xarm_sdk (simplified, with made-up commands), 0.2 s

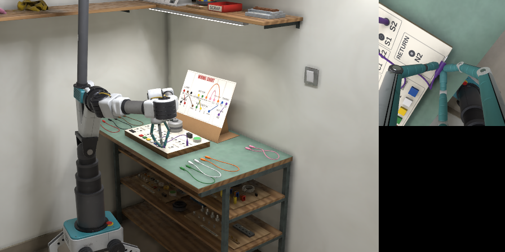R 372 -196 887, 14 2 -99, -98 -16 -14, 7, tips 0 -13 199, 5 6 197, -5 7 197. Base. Camera -695 -2555 1935, 44 83 -34, 89 -46 0
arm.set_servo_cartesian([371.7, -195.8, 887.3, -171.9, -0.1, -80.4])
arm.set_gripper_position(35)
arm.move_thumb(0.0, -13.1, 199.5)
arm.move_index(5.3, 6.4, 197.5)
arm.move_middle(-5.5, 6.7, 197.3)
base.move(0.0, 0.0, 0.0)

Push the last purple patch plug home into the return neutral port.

arm.set_servo_cartesian([371.3, -195.7, 879.7, -171.8, -2.3, -80.9])
arm.set_gripper_position(0)
arm.move_thumb(0.0, -4.1, 197.0)
arm.move_index(1.3, 0.9, 196.0)
arm.move_middle(-2.5, 1.2, 195.8)
base.move(0.1, 0.0, 0.0)
